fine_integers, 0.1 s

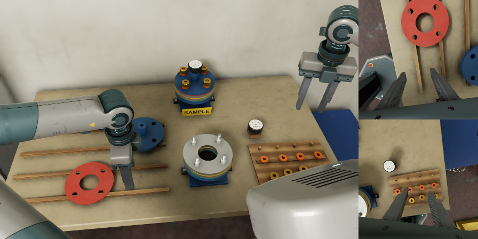R 538 -301 1062, 0 0 -100, -39 -92 0, 51. L 468 238 954, 0 -1 -100, 100 -8 0, 62. Camera -33 176 1688, 68 -11 -73, -17 -99 -1
53804,-30127,106244,30790,-6237,-14,5053,46787,23844,95367,23040,21257,-25,6213

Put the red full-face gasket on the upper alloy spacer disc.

53800,-30126,106273,30773,-6247,-13,5053,46913,31104,92639,23086,21297,41,6213
